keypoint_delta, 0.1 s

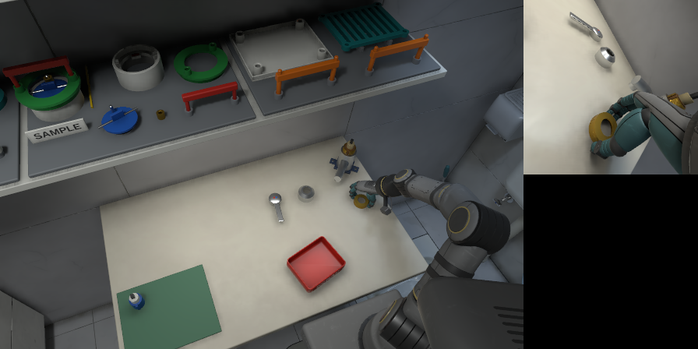R 336 1039 638, 5 100 1, -75 3 66, 46, tips 12 7 104, 18 66 105, 3 65 105. Base. Camera 1053, 1 81 58, 100 -1 0

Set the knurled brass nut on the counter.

R500500500514500488486501512t500493500i499513500m500511500 B500500500
